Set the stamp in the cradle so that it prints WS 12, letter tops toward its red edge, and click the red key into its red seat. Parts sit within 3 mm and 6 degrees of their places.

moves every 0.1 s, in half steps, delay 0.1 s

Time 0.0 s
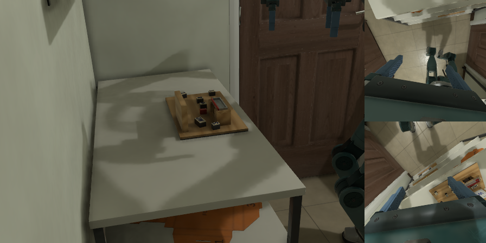C525 R583585630500600500479500402110e633540686 L609573547500600501521499598110e649526483

hold
B503502503
B511506512
B523513525
B534520537
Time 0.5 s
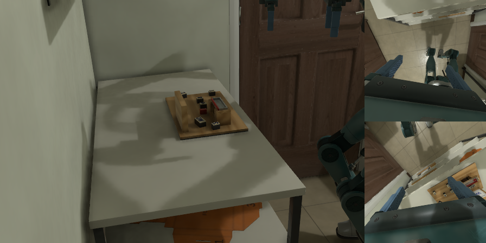C525 R580585627500600500481500402110e630540684 L608572544499600501519500598110e648526482

B542526546
B548530553
B552532557
B553533559
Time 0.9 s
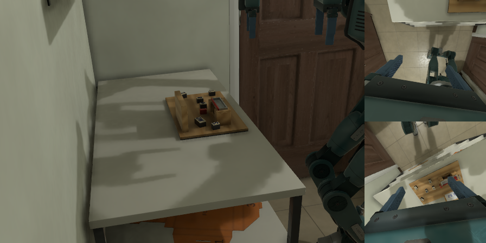C525 R556585601500600500495500400110e600540667 L595573523499600501505499600110e645526469

B553533559
B549531555
B543527548
B536522540
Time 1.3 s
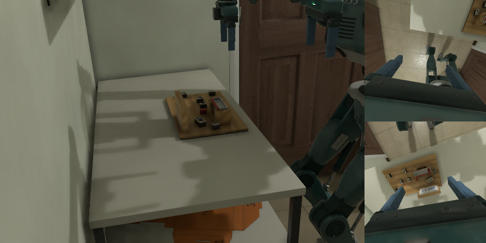C525 R532585566500600500513500401110e565540639 L585573496500600501487499599110e644526451

B527516530
B516509518
hold
hold
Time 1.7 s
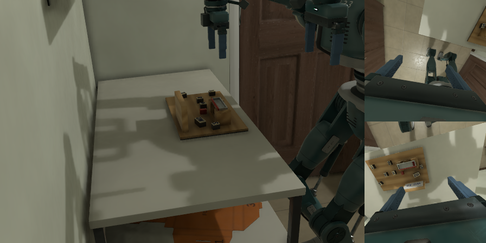C525 R524585549500600501520501402110e548540621 L582573483500600501480499598110e644526441

hold
hold
hold
hold
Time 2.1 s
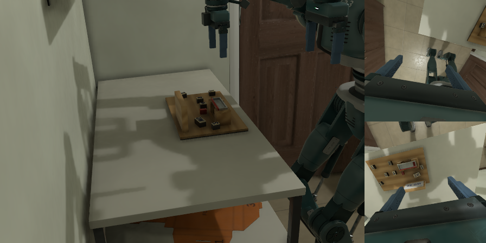C525 R525585550500600500520500402110e548540621 L582573484499600501480499598110e644526442

hold
R492502500499518504460
R484506500499542510460
R478520496502566517460
R475536493504584524460
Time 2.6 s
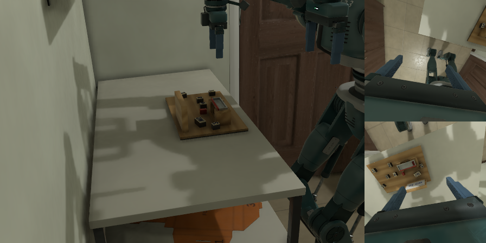C525 R523586550497600500505500400099e548540621 L582573484499600501480499598110e644526442

R474560495506592524460
R474580503509592521460
R476596512510580517466
R479600517511564513500
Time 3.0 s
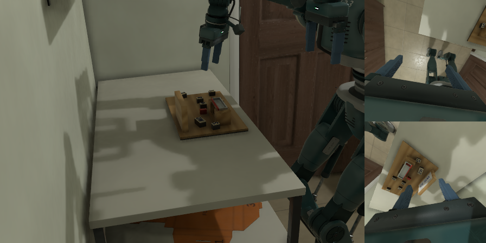C525 R518598549484598512443501418063e548542615 L582573484499600501480499598110e644526442

R481602524510548509500
R485602527509538506500
R484600529505530505500
R486594529505522503500
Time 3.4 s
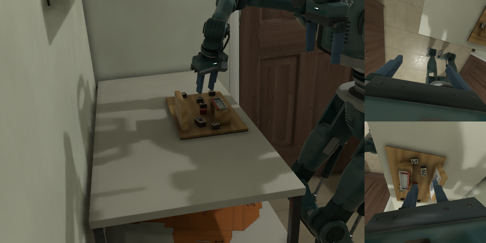C525 R514620554484595526416501446038e546552610 L582573484499600501480499598110e644526442

R489578526503516503500
R491556518501510502500e499524498
R494536513
R498522506500502500500
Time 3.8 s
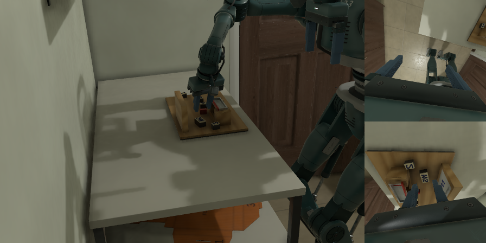C525 R511637560486594531409500458038e545561609 L582573484499600501480499598110e644526442

R499512504
R498504501
hold
R500500500
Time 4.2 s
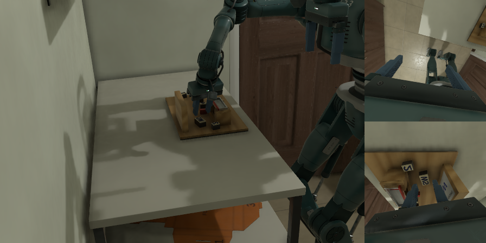C525 R510640561486594531409500459038e545562609 L582573484499600501480499598110e644526442

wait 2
R501510502
R503522505
R500532508
R497534510
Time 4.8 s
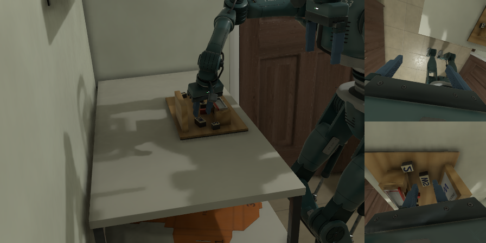C525 R511643561486594531409500459038e545563609 L582573484499600501480499598110e644526442

R495530509
R496522507
R498516506
R499508504
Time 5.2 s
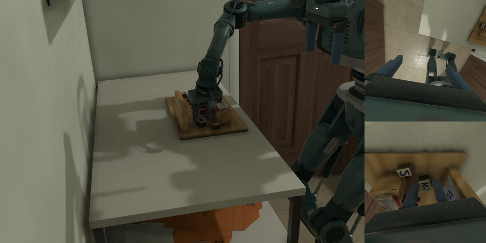C525 R510649563486594531409500459038e545567609 L582573484499600501480499598110e644526442

R499504502
hold
R500500500500500500462
hold
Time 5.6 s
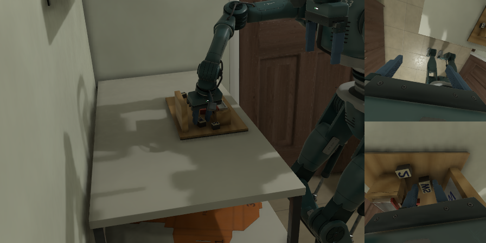C525 R510650564486594531409500459038e545568610 L582573484499600501480499598110e644526442

hold
hold
hold
hold
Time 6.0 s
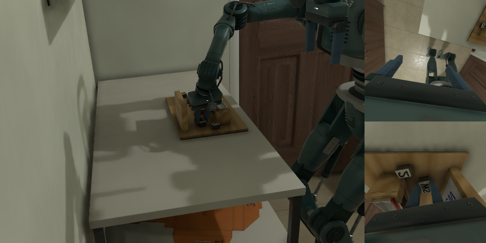C525 R510650564486594531409500459025e545568610 L582573484499600501480499598110e644526442

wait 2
R502476501500518500500
R505452503500540500500
R510436509500566500500
R516432517500588500500
